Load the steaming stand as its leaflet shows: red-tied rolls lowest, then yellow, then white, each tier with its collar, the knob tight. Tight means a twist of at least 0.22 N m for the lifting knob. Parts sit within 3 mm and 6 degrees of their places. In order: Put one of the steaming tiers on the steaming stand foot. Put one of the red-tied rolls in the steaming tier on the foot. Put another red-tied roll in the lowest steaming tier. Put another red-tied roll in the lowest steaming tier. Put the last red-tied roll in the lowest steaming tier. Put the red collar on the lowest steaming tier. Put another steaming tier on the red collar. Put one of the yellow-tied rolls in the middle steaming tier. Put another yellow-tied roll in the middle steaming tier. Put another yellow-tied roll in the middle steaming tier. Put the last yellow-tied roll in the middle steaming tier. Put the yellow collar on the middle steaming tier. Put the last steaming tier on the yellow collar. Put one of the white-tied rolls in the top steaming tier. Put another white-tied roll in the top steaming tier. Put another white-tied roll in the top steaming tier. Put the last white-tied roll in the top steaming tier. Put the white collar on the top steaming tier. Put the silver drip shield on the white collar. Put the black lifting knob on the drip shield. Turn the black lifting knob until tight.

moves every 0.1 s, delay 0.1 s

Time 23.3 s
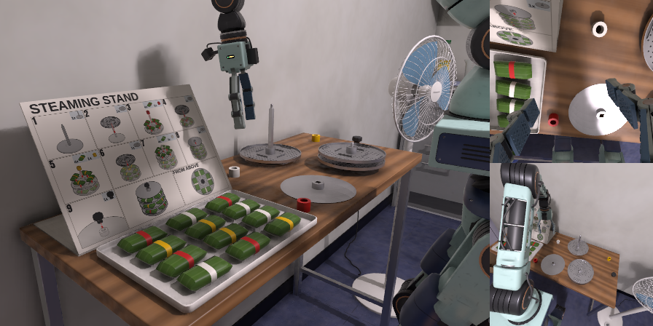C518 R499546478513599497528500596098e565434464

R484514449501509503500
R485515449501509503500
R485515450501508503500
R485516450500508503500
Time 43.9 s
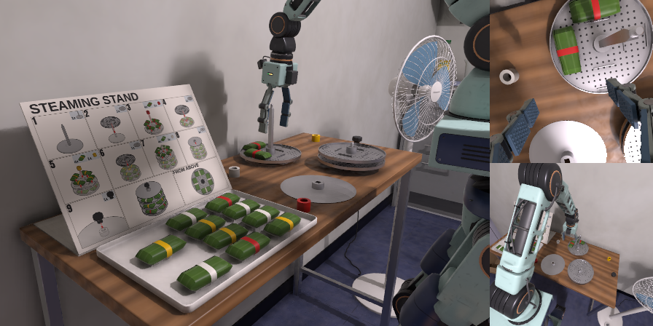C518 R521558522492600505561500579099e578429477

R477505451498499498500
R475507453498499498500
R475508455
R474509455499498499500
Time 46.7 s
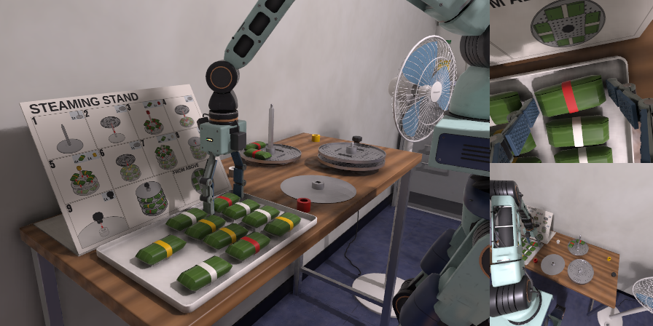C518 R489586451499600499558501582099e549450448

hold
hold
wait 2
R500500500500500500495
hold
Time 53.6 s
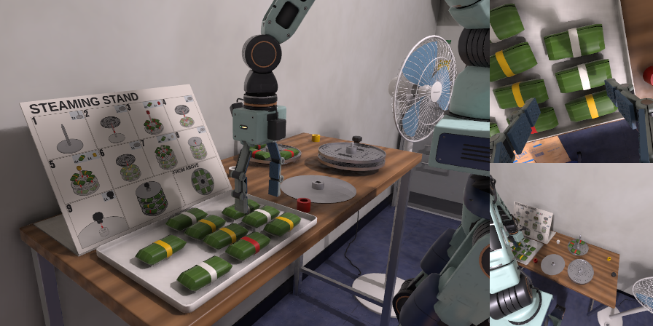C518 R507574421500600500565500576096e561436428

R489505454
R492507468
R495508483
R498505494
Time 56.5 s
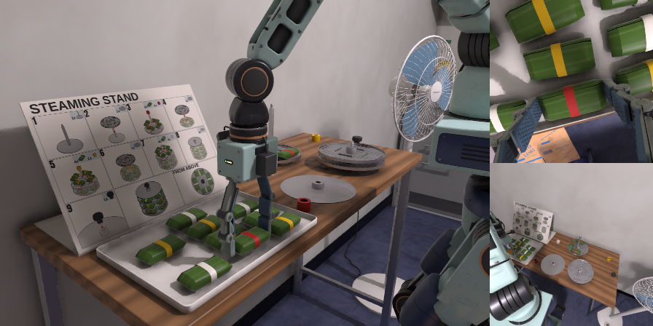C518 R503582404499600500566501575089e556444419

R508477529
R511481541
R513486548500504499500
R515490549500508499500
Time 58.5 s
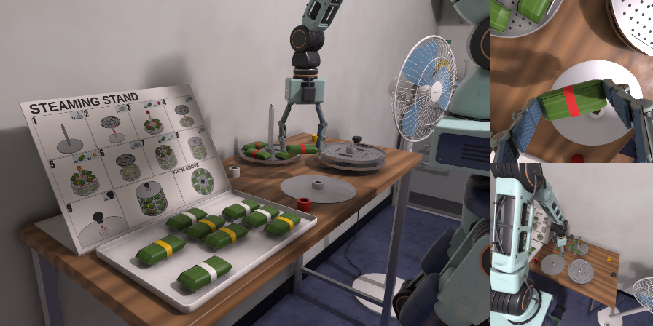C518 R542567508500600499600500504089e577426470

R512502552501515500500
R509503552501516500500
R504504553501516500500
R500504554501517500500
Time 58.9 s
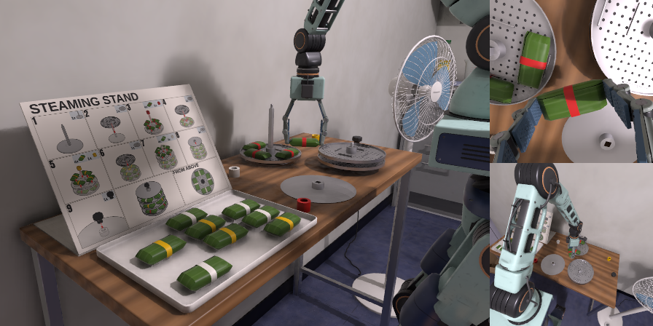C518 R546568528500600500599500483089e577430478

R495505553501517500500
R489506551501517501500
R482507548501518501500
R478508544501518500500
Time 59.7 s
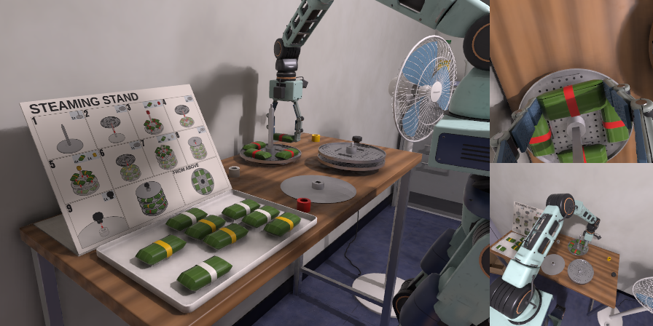C518 R534576565500600500578500437089e566458498

R499506501
hold
hold
hold
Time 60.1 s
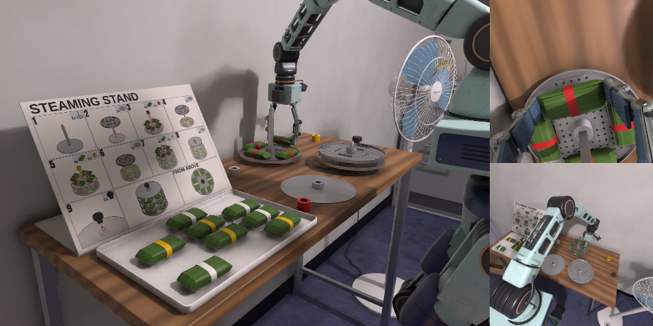C518 R533577565499600500577501436089e565459498

R500505500
R500510500
R500511500
R499508500
R499506500
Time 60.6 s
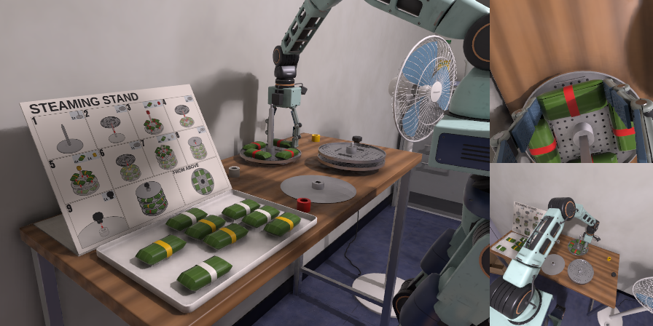C518 R533581565499600500577501436089e565461499

R500504500500500500514
R500501500500500500507
hold
hold
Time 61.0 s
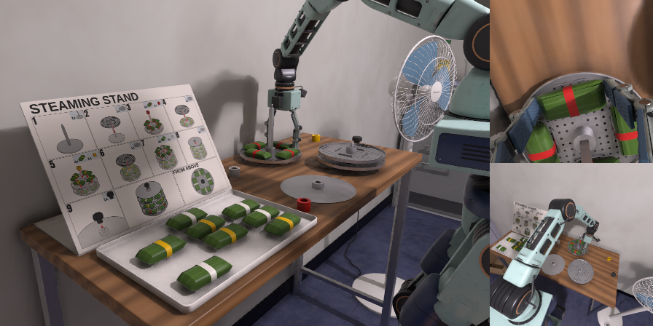C518 R533582565499600500577501436096e565462500

hold
hold
R500493500
R501486498
R505480491
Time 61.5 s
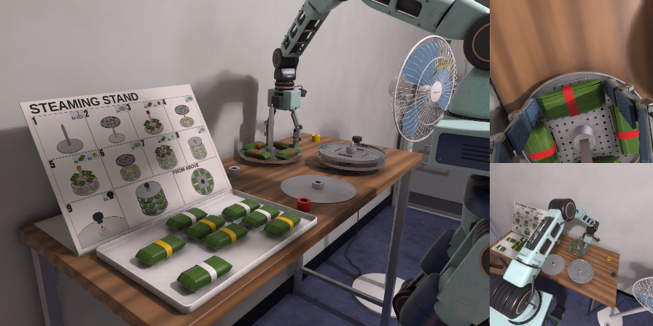C518 R533580565499600500577501436096e565460499

R510480482
R515484468
R518489455499500500460
R518492449499500500460
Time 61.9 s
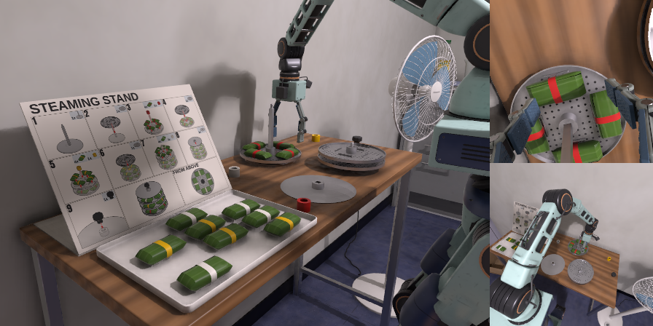C518 R537573557499600501577501436096e567450493

R516495447498499500460
R513497445496497502465
R510498445495495503500
R508499444493494504500
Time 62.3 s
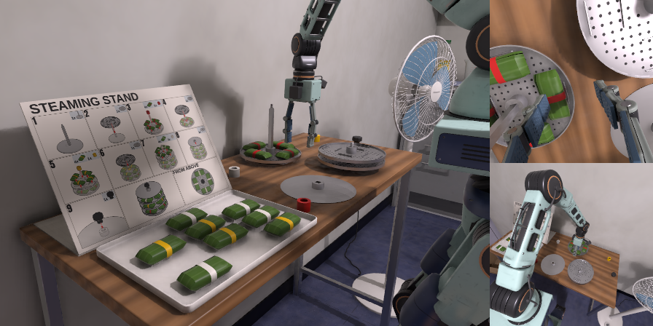C518 R545571531496600498579502439054e574433480

R506500443492494504500
R503501443492494504500
R500501444492494504500
R498501444491493504500
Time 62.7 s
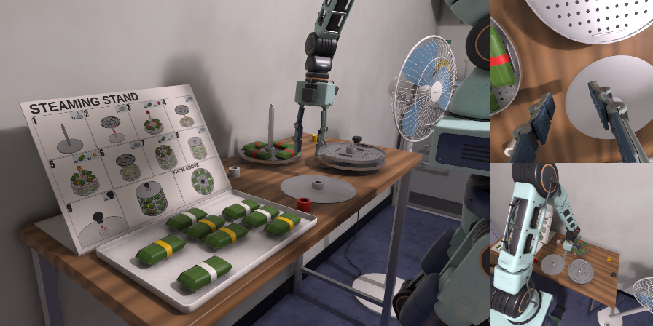C518 R547571509491599489584501445052e580428477

R496502444491493505500
R493503443492494504500
R491503444492494504500
R488504445493495503500
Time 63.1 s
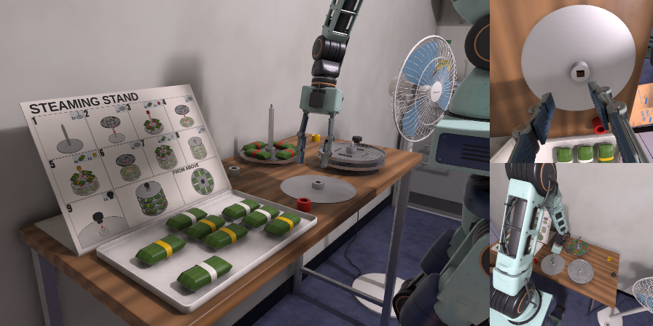C518 R545572482487596475589501455052e583425475

R486505448496497502500
R484506450
R484507455
R488509468499500500500
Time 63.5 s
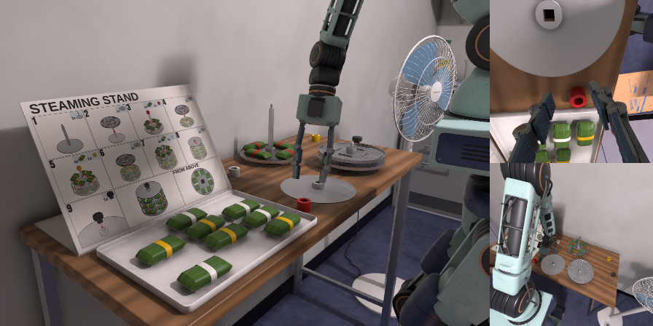C518 R539574459486594470591501458052e578426471

R492509483
R496505495
hold
hold
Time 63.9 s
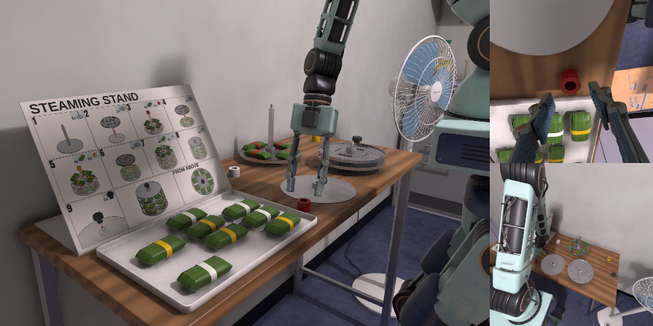C518 R536577453486594470591500458052e575428471

hold
hold
R500506500
R501513500
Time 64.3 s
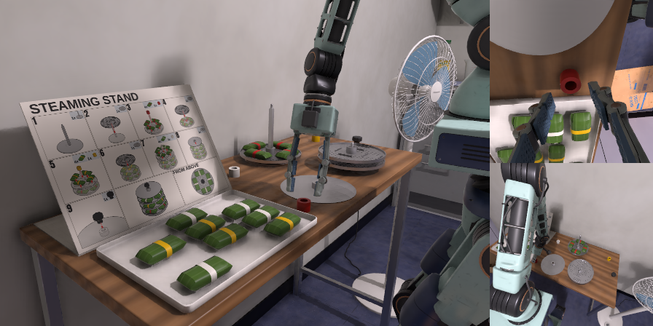C518 R536577453485594470591501458052e575429472

R501516501499500500500
R500516500
R500512500
R500507500
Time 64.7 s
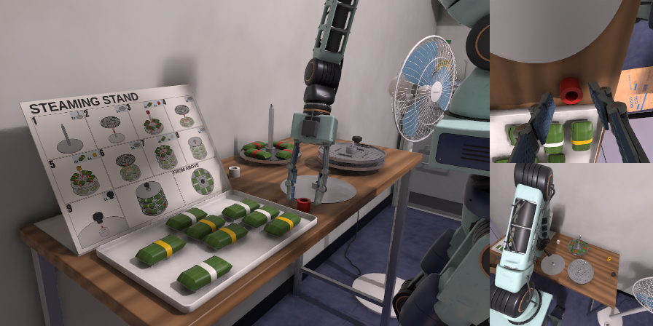C518 R536584453486594469591500458052e571434479

hold
R500501500
hold
R500500500500500500468
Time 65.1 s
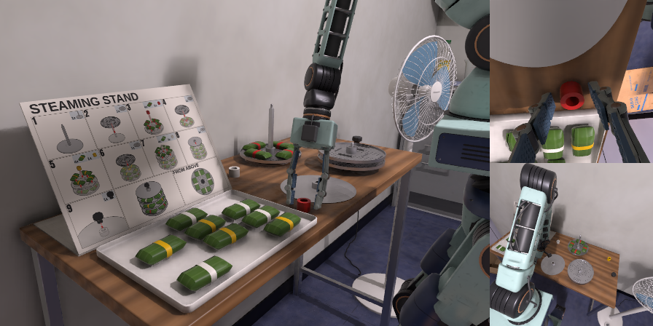C518 R536585453485594469591500458052e571435480

hold
hold
hold
hold
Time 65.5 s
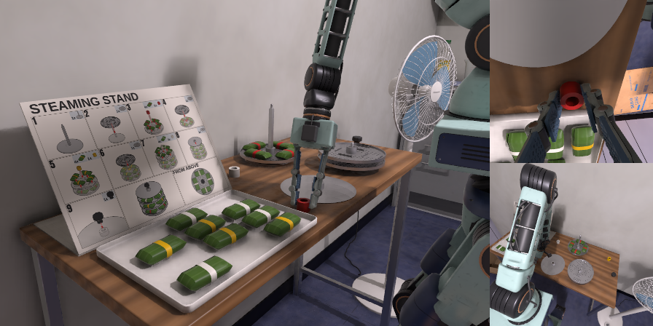C518 R536585453485594469591500458029e571435480

hold
hold
hold
R500493500
R500486503
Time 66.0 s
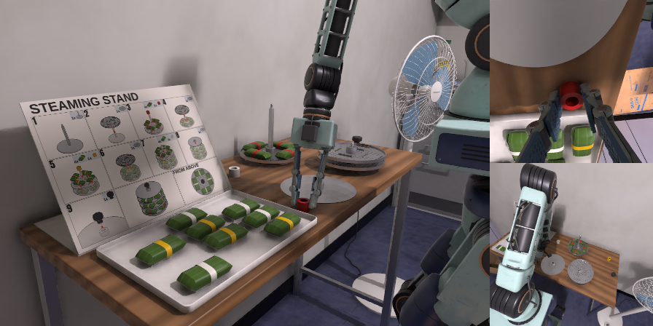C518 R536584453485594469591500458029e572434479

R499478513
R496473526
R495471536
R495473542
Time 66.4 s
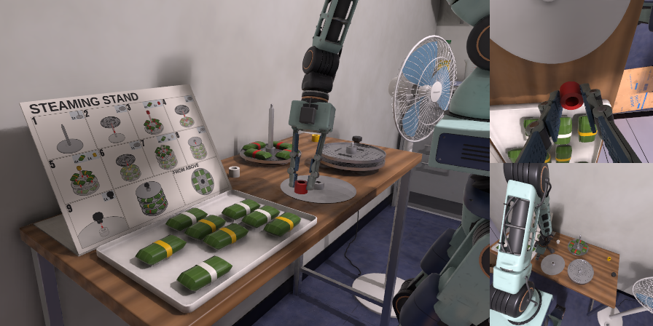C518 R535575461485594469591501458029e576428473

R494474546
R494476547
R493477547
R493477547
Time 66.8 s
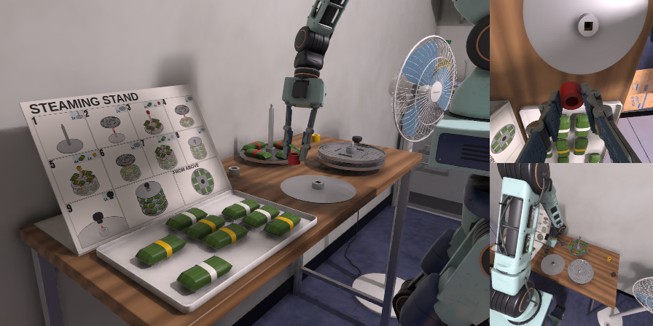C518 R532562483485594469591500458029e582424473

R493477548
R494478549
R494479549
R493480549
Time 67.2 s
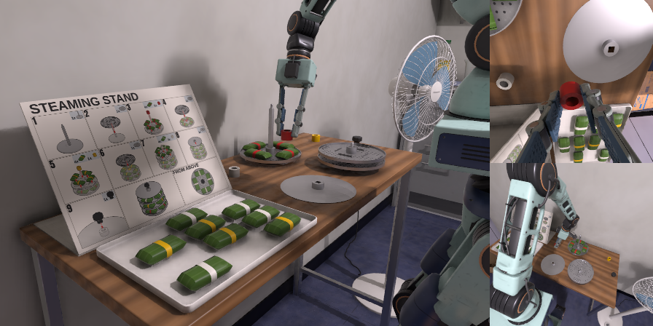C518 R530553501486594469591500458029e582425476

R493480549
R493480549
R493480550501500501500
R493481550
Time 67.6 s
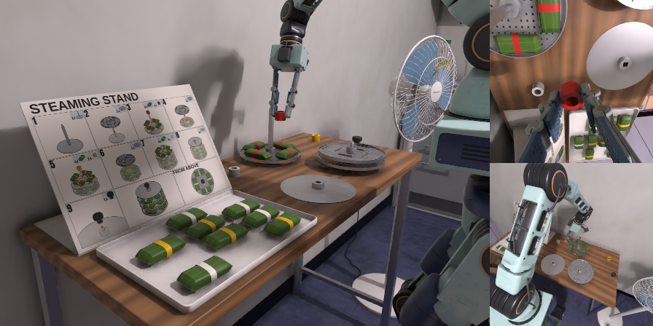C518 R526543526486594469591500458029e581432486

R494483549
R493484549
R494488544
R495492537
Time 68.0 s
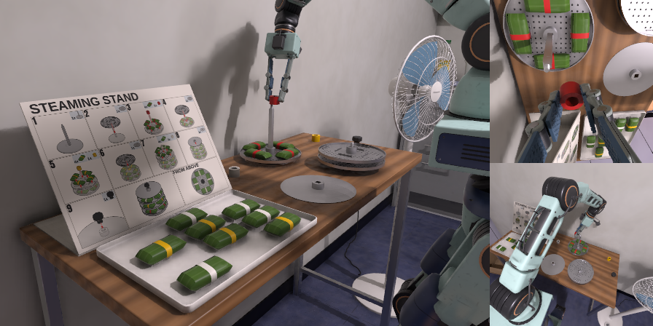C518 R523536546485594469591500459029e578443497

R497500523
R498507509
R499507502
hold
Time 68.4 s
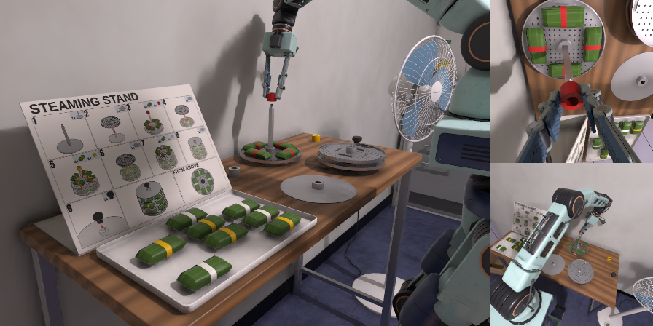C518 R523538552485594469591501458029e577448502

hold
hold
R500504500
R500510500
R500514500
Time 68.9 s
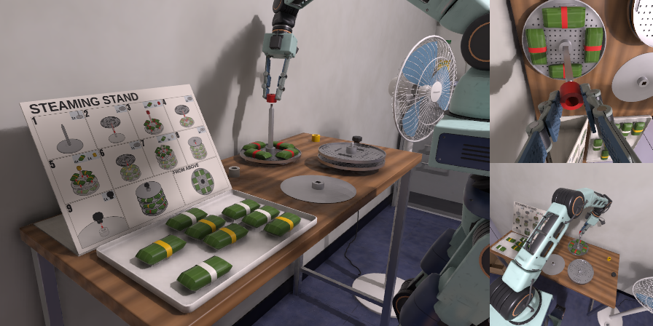C518 R523539552485594469591501458029e577449502

R499516500
R500523500
R500530500
R500536500
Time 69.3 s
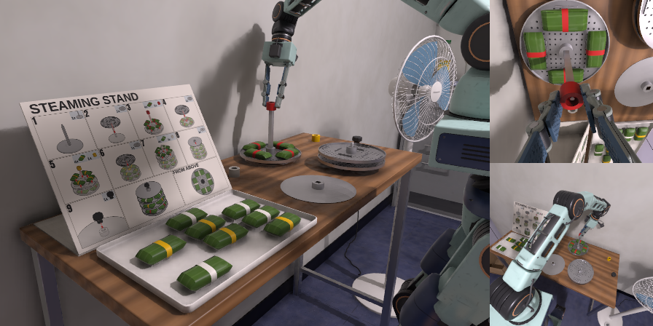C518 R523548552485594469591501458029e576453504

R500537500
R500538500
R499538500
R499534500
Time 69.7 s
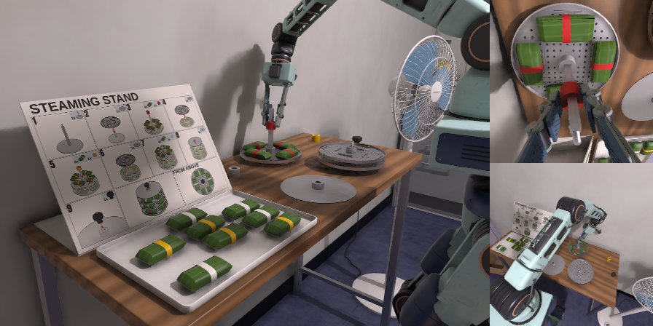C518 R523562552485594469591501458029e574458506

R500528500
R500518500
R500511500
R500505500
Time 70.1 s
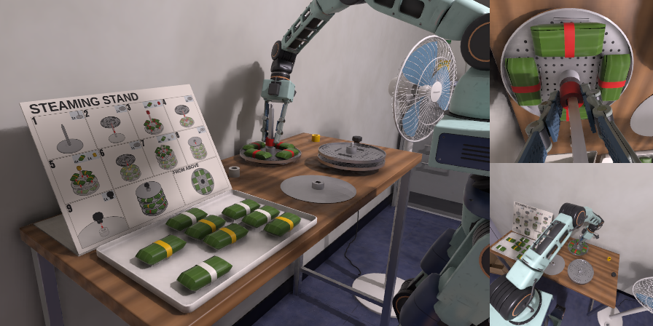C518 R523575552485594469591501458029e573465509

R500503500500500500517
R500502500500500500500
hold
hold
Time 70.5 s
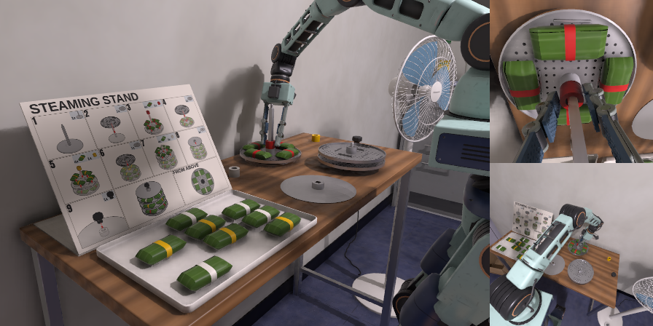C518 R522576552485594469591501458041e572466509

hold
hold
R500494500
R501488502
R505485509
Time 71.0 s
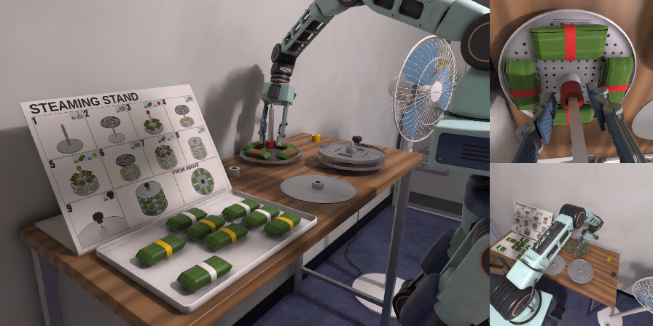C518 R522574553485594469591501458046e573464509

R510486519
R517488531
R524490538500500500506
R530492541
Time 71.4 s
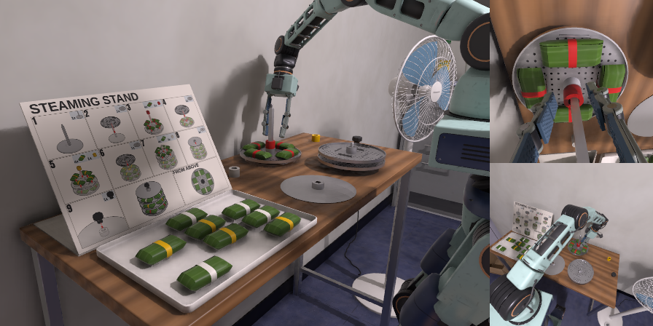C518 R527569560485594469591501458046e576466512

R534492536
R537493525500499500500
R539493511500498500500
R538493492500496500500
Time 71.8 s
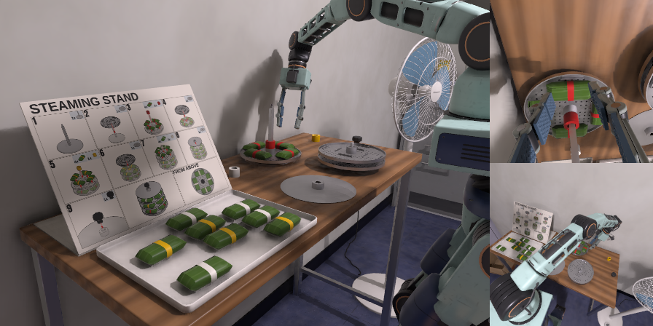C518 R543565576485594469591501459052e586471520

R537494476500493500500
R534496464500492499500
R531497457500492499500
R529498455500491499500
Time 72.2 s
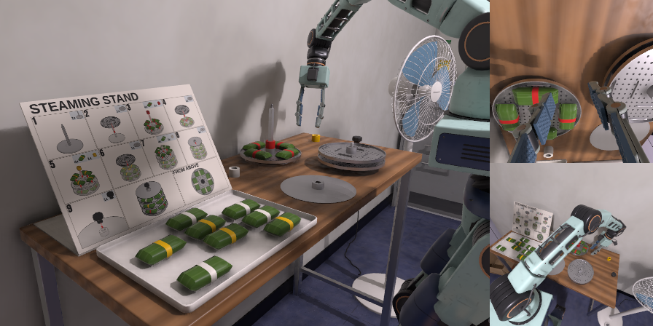C518 R557563567488594468594501467052e589456515

R529499454500491499500
R529501455499492499500
R530502458499493499500
R533504464499495499500
